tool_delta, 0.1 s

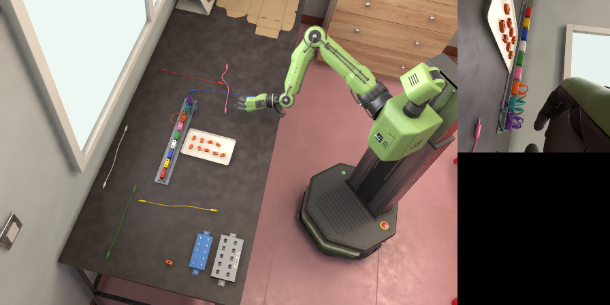R 166 1572 1273, -63 46 63, -76 -18 -63, 10, tips 17 29 107, 18 65 108, 6 43 74, -10 40 66. Base. Camera 1669, 6 84 53, 100 -7 0

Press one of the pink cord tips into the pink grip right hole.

R499499500500500500501t500499500i500500500m500500499r500500500
